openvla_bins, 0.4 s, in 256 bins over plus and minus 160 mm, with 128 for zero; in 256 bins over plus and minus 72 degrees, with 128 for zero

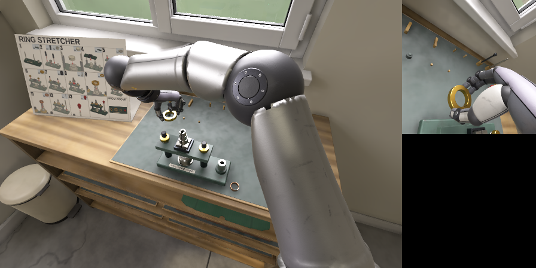R -93 -61 565, 0 66 75, 79 -47 41, 37, tips 13 13 105, 20 63 105, 5 62 105, -8 34 48. Base. Head -12 49. Camera 1337, 0 -66 -75

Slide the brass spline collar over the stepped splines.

152 147 81 128 117 116 72 127 129 127 128 128 128 128 128 128 128 129 127 128 128 128 128 128
